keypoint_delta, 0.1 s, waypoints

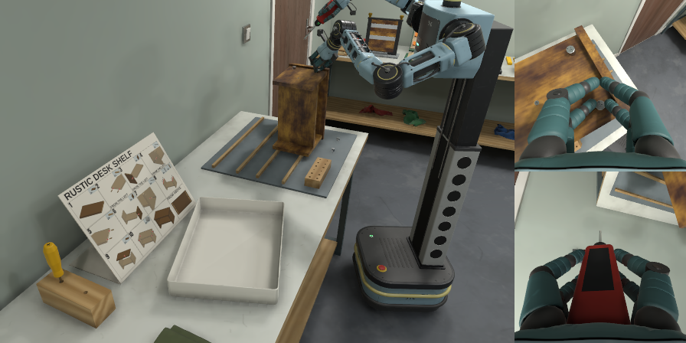R 315 354 2014, -74 67 9, -11 0 -99, 35, tips 19 -27 129, 19 24 129, -19 25 130, -19 -24 130. L 252 491 1675, -33 77 54, 82 -5 57, 0, tips 19 7 131, 19 -9 130, -19 -13 131, -19 14 131. Base. Camera 869, 0 52 86, 100 -1 0

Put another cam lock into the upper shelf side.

R500499500499501484502501514t500531486i501455470m501456474r501544472 L500500500518499511483501487t500513501i500489501m500494500r500505500 B500500500
